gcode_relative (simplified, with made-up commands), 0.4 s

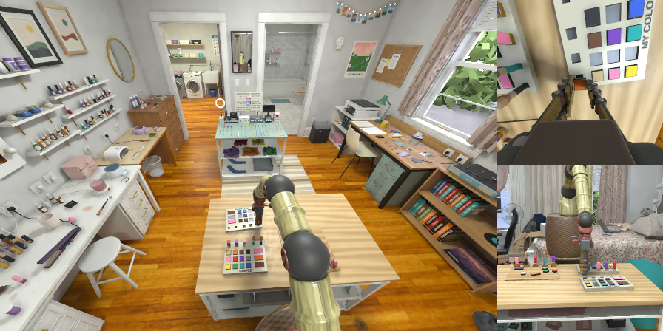R 709 -72 66, -1 0 -100, 97 -24 -1, 27. Base. Camera 66 169 1092, 76 -20 -62, -25 -97 0

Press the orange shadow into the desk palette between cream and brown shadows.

G91 G1 X40.7 Y37.6 Z-10.6 A-0.1 B0.0 C5.9 S18.2
